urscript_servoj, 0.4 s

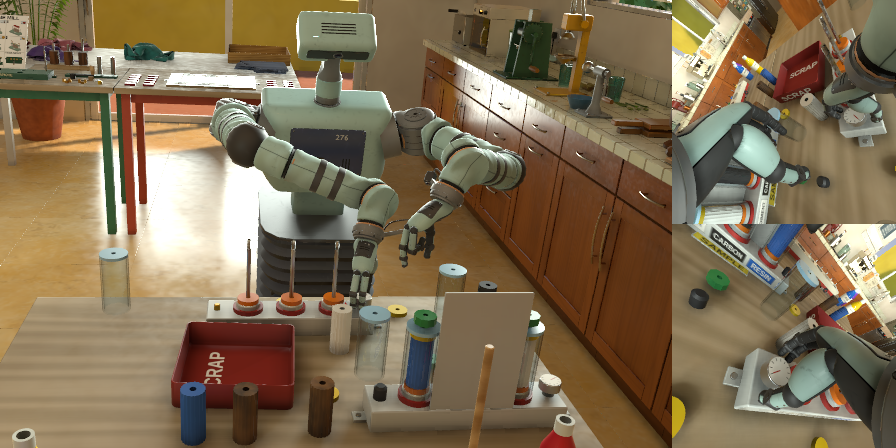R joints 109 22 -94 81 95 -100 143, 577 32 865, 0 0 -100, 91 -42 0, 50, tips 12 8 104, 20 70 105, 5 70 105. L joints 86 50 -48 79 112 -84 15, 632 118 981, 0 0 -100, -59 81 0, 34, tips 13 -7 104, 13 -71 106, 5 -36 62. Torso joints 175. Base. Camera 1814 -223 1518, -92 14 -37, 13 99 7
servoj([1.9028, 0.3838, -1.6406, 1.4099, 1.6632, -1.7452, 2.4945]) # right
rq_move(96) # right
set_thumb([0.012, 0.008, 0.104]) # right
set_index([0.020, 0.070, 0.105]) # right
set_middle([0.005, 0.070, 0.105]) # right
servoj([1.4955, 0.8741, -0.8383, 1.3824, 1.9495, -1.4630, 0.2532]) # left
rq_move(148) # left
set_thumb([0.013, -0.007, 0.104]) # left
set_index([0.013, -0.071, 0.106]) # left
set_middle([0.005, -0.036, 0.062]) # left
set_torso([0.175])
set_base([0.000, 0.000, 0.0000])

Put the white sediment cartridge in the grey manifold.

servoj([1.9241, 0.3972, -1.6314, 1.4226, 1.6895, -1.7611, 2.4938]) # right
rq_move(98) # right
set_index([0.020, 0.071, 0.105]) # right
set_middle([0.006, 0.070, 0.105]) # right
servoj([1.4949, 0.8745, -0.8382, 1.3836, 1.9491, -1.4624, 0.2534]) # left
rq_move(147) # left
set_base([0.000, 0.000, -0.0003])
